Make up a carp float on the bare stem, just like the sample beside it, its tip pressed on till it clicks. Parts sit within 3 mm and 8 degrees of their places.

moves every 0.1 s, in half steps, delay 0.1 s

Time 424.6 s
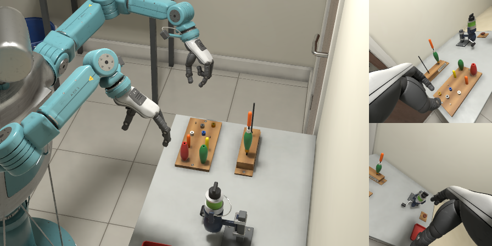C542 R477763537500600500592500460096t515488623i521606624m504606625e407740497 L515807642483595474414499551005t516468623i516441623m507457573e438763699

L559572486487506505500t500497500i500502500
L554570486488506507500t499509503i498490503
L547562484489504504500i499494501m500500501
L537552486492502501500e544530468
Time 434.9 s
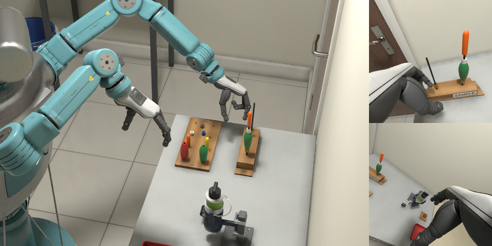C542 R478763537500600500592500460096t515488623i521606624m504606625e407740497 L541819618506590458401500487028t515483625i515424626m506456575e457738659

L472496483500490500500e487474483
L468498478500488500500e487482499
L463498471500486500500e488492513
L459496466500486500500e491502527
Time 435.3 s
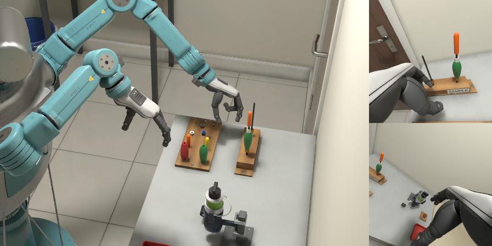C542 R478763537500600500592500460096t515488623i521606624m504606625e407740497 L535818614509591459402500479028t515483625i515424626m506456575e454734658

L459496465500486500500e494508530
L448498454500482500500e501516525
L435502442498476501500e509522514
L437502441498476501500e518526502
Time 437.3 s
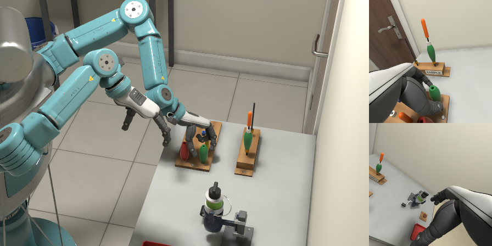C542 R478763537500600500592500460096t515488623i521606624m504606625e407740497 L517829591518591462411499455028t515483625i515424626m506456575e465753659

hold
hold
Lt500496500i500504500
L500500500t500494500i500506500
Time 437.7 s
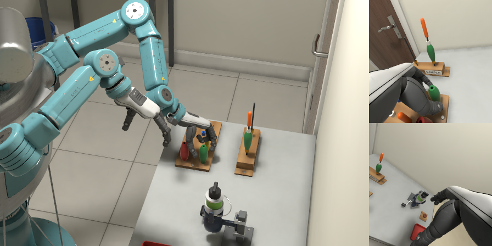C542 R478763537500600500592500460096t515488623i521606624m504606625e407740497 L517829591518591462411500455027t515482625i515424626m506456575e465754660

Lt500494500i500506500
Lt500495500i500506500
Lt500495500i500506500
Lt500495500i500506500
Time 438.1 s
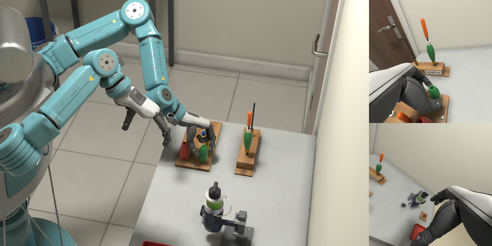C542 R478763537500600500592500460096t515488623i521606624m504606625e407740497 L517829591518591462411500455017t515476625i515431626m506456575e465754660

Lt500495500i500506500
Lt499495500i500506500
Lt500494498i501507498m500500499
Lt501488496i502512496m500500497
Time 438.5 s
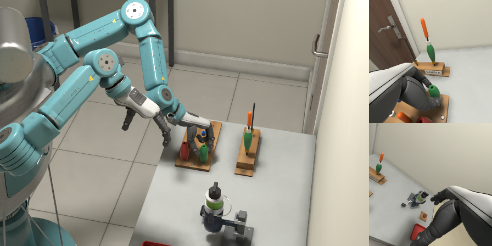C542 R477763537500600500592500460096t515488623i521606624m504606625e407740497 L517829591518591462411500455012t515473625i515436626m506456575e465754660

Lt502483495i503516494
Li502515495m500500497
Lt502483495i502516495m500500497
Lm500500497
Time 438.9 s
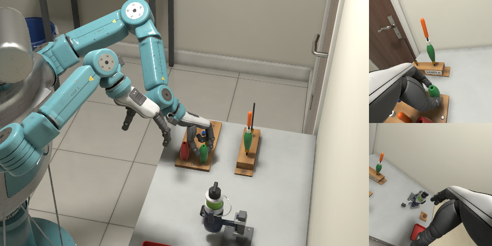C542 R478763537500600500592500460096t515488623i521606624m504606625e407740497 L517829591518591462411500455010t515472624i516437625m507456571e465754660

Lm500500497
L500498500
L500488500m500500497
L500474500
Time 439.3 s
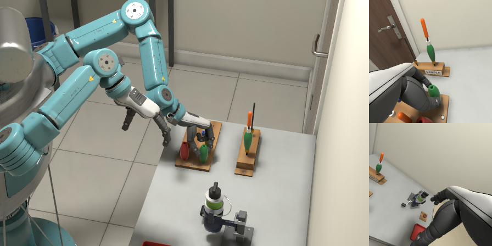C542 R478763537500600500592500460096t515488623i521606624m504606625e407740497 L517829591518591462411500455010t515471624i515437626m507456568e465753660

L504458505500496500500m500500497
L512446510500494500500
L529434525500490500500m500500497
L545428540500484500500
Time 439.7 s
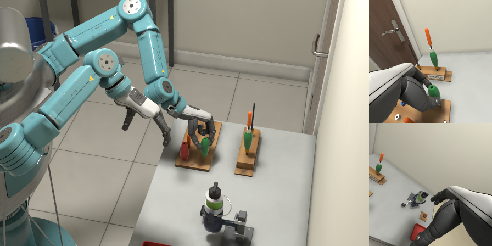C542 R478763537500600500592500460096t515488623i521606624m504606625e407740497 L519820592520591463412500453010t515471624i515437626m507456565e462749662

L555428549500480500500
L559430552502480499500
L562434555502482499500
L564436555500482500500
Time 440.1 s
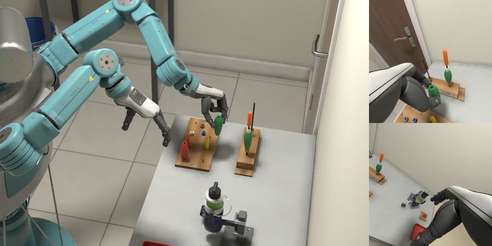C542 R478763537500600500592500460096t515488623i521606624m504606625e407740497 L531804603525591466419500441010t515471624i515437626m507456563e459745665

L566440556499480498500
L566444554501480497500
L560454545502484499500
L550466534500488500500
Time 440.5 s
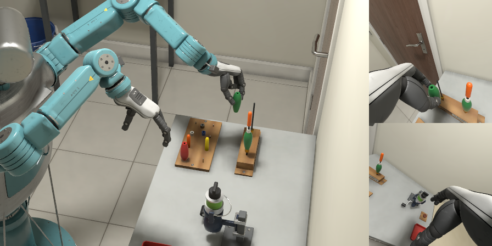C542 R478763537500600500592500460096t515488623i521606624m504606625e407740497 L545792615529591470428500431010t515471624i515437626m507456563e460744662

L536480522
L524488512501496497500
L511496506
hold
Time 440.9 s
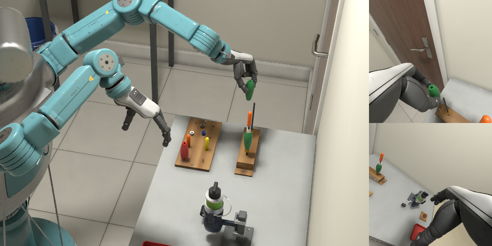C542 R478763537500600500592500460096t515488623i521606624m504606625e407740497 L552788619531591471431500427010t515471624i515437626m507456563e461744659

L500500500
hold
hold
L503500497
L507500495499500498500
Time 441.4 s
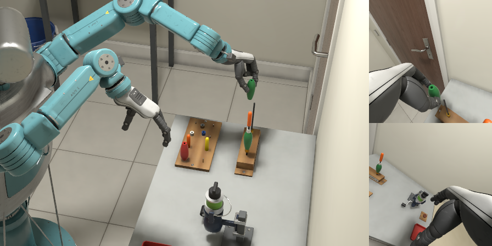C542 R478763537500600500592500460096t515488623i521606624m504606625e407740497 L552788619531591472432501427010t515471624i515437626m507456563e461744659

L508500493501500497500
L506500493501500497500
L506500493500500496500
L509502495500500496500
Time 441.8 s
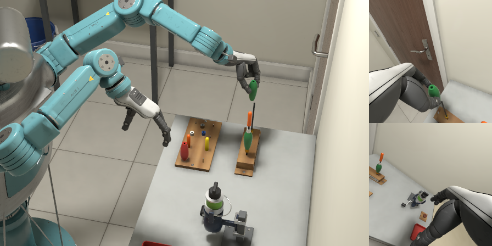C542 R478763537500600500592500460096t515488623i521606624m504606625e407740497 L554788617533590472431502427010t515471624i515437626m507456563e462744657

L509502495501500497500
L508502493501500497500
L506502493500500496500e506510500
L505504496e507512502
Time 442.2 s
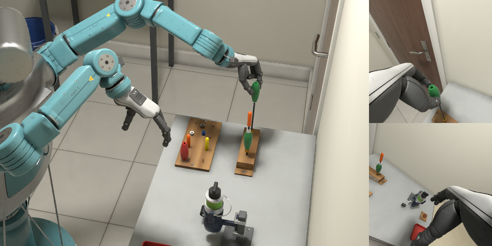C542 R478763537500600500592500460096t515488623i521606624m504606625e407740497 L555788616535589472432505427010t515471624i515437626m507456563e463746656

L504508499501500497500e503510503
L502512499e506514504
L500512500
L498510501
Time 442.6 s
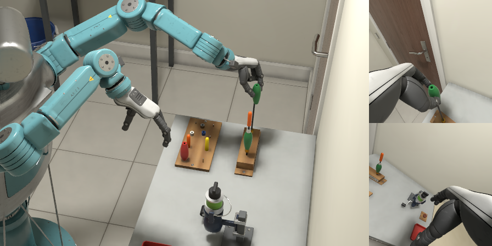C542 R478763537500600500592500460096t515488623i521606624m504606625e407740497 L556790616537589473432506427010t516471624i515437626m507456563e464748657

L500500500
hold
hold
hold
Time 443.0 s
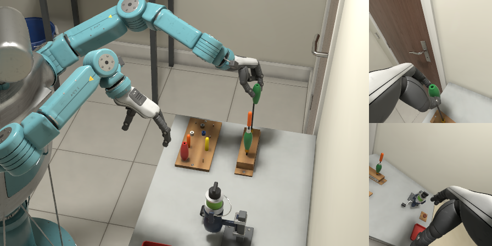C542 R478763537500600500592500460096t515488623i521606624m504606625e407740497 L556790616536589473432506427010t516471624i515437626m507456563e464748657

hold
Lt500484495m500499500
L500498500
L500494500
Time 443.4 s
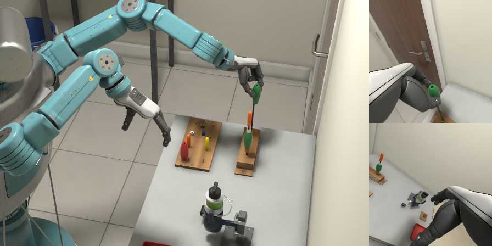C542 R478763537500600500592500460096t515488623i521606624m504606625e407740497 L556790616536589473432506427010t516471624i515437626m507455563e464748657

L498490501
L490490506
L482492513
L480496516
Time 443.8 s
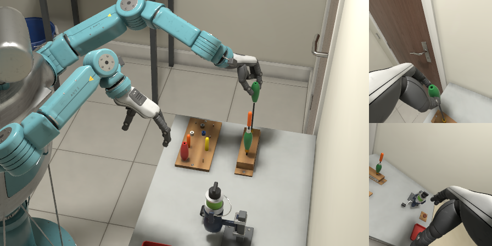C542 R478763537500600500592500460096t515488623i521606624m504606625e407740497 L554788617537589473432506427011t515471624i515437626m507455563e462747659

L485500512501502502500
L491502505
hold
hold
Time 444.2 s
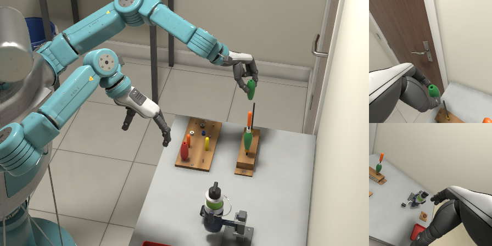C542 R478763537500600500592500460096t515488623i521606624m504606625e407740497 L552788619536589473431506428011t515471624i515437626m507455563e461746662

hold
L502500499
L505500496
L509500495
L510500492
L510500492
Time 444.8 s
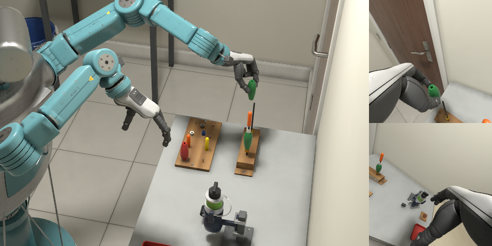C542 R478763537500600500592500460096t515488623i521606624m504606625e407740497 L553788618536589473431505428011t515471624i515437626m507455563e462747660

L510502492
L510502494
L509502495
L507504495
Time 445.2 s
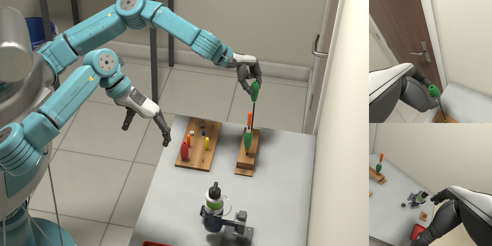C542 R478763537500600500592500460096t515488623i521606624m504606625e407740497 L555788616535589473431505428011t515471624i515437626m507455563e463747657

L505508496
L501510497
L500512500
L500512500
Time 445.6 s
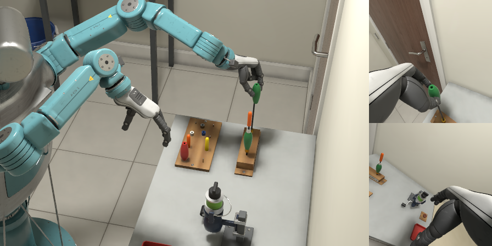C542 R478763537500600500592500460096t515488623i521606624m504606625e407740497 L556790616536589473431505428010t515471624i515437626m507455563e464748657

L500500500
hold
hold
hold
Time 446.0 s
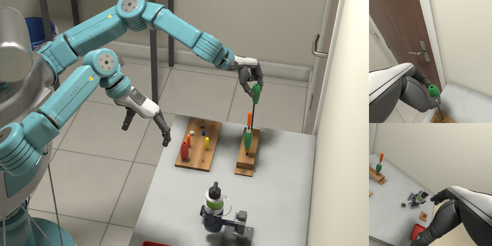C542 R478763537500600500592500460096t515488623i521606624m504606625e407740497 L556790616536589473431505428010t515471624i515437626m507455563e464748657

hold
hold
L501494502
L497490503
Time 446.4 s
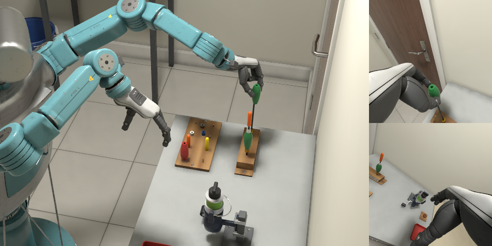C542 R478763537500600500592500460096t515488623i521606624m504606625e407740497 L556790616535589473431505428010t515471624i515437626m507455563e464748657

L490490508499498498500
L482494513
L482496513
L485500512
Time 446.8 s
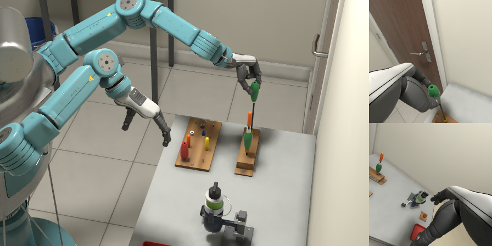C542 R478763537500600500592500460096t515488623i521606624m504606625e407740497 L553788618537589473432506427010t515471624i515436626m507455563e462746660

L491500505
hold
hold
L500500500
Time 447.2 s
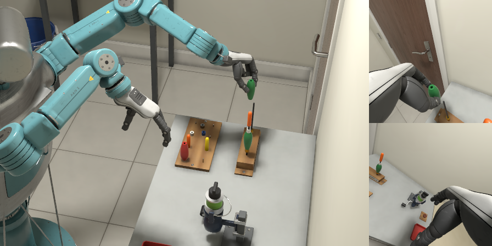C542 R478763537500600500592500460096t515488623i521606624m504606625e407740497 L552788619536589473432506427010t515471624i515436626m507455563e461746662

Lt502485496i503517494
L504500499
L507500495
L508502493499500498500
L508502493
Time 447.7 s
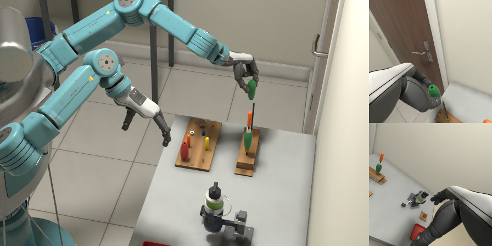C542 R478763537500600500592500460096t515488623i521606624m504606625e407740497 L553788618537589473432506427011t516472624i516437625m507455563e462746660

L508500493
L509500490
L509502490
L508506493
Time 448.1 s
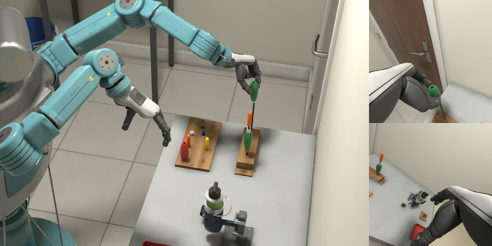C542 R478763537500600500592500460096t515488623i521606624m504606625e407740497 L554788616537589473432506427011t516472624i516437625m507455563e463747658

L505508496
L502510499
L500510500
L500512500
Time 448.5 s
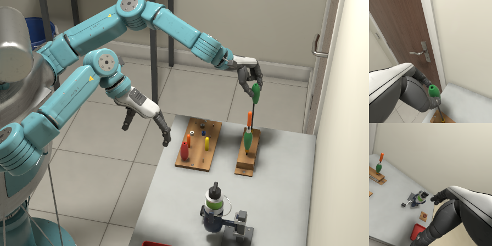C542 R478763537500600500592500460096t515488623i521606624m504606625e407740497 L555790616537589473432506427011t516472624i516437625m507455563e463747657

L500512500
L500498500
L501498502
hold
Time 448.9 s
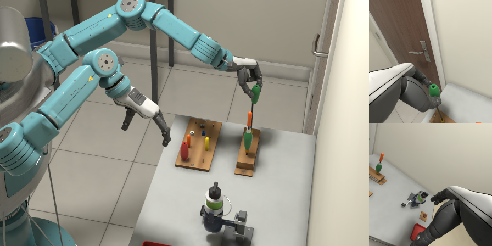C542 R477763537500600500592500460096t515488623i521606624m504606625e407740497 L555790616537589473432506427011t517472624i516437625m507455563e463747657

hold
hold
hold
L500494500
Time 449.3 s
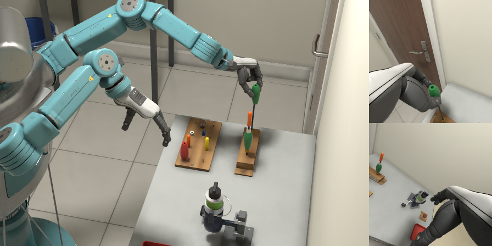C542 R478763537500600500592500460096t515488623i521606624m504606625e407740497 L555790616537589473432506427011t517472624i516437625m507455563e463747657

L498490501
L490488508498500501500
L482492513
L482496515
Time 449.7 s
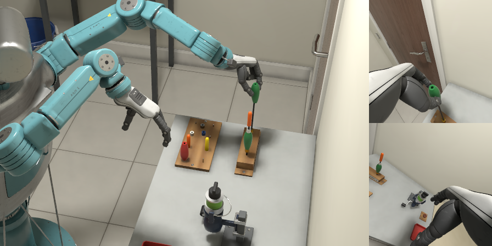C542 R478763537500600500592500460096t515488623i521606624m504606625e407740497 L554788617537589472432505427011t516472624i516437625m507455563e462746660

L485500512499502503500
hold
hold
hold
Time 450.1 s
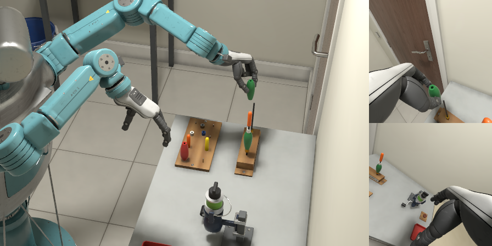C542 R478763537500600500592500460096t515488623i521606624m504606625e407740497 L551788619536589471431504428011t516472624i516437625m507455563e461746662

hold
L504500499
L507500495501500502500
L510502494500500504500
L510502494500500504500
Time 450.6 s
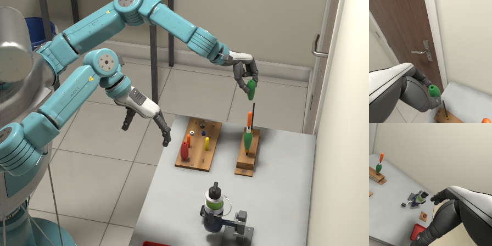C542 R478763537500600500592500460096t515488623i521606624m504606625e407740497 L552788618535589471431504428011t516472624i516437625m507455563e462746660

L510500494500500504500
L510500494500500504500
L509504495500500504500
L509506495501498504500
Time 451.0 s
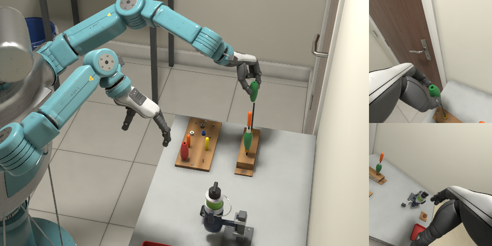C542 R478763537500600500592500460096t515488623i521606624m504606625e407740497 L554788617531590471431501428011t516472624i516437625m507455563e463747657

L505508496
L502510499500500500500
L500512500
L500512500
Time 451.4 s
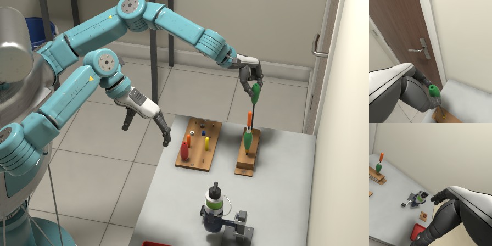C542 R478763537500600500592500460096t515488623i521606624m504606625e407740497 L555790616531591471431500428011t516472624i516437625m507455563e464748656

L500510500
L500508500
L501506502
hold
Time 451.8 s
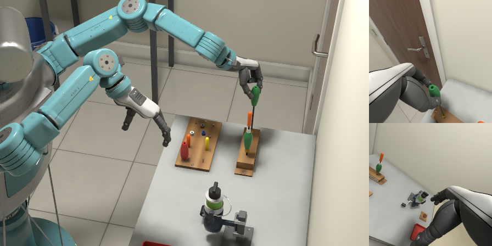C542 R478763537500600500592500460096t515488623i521606624m504606625e407740497 L555792616531591471431500428011t516472624i516437625m507455563e464748656

hold
hold
L500510500
L499522498
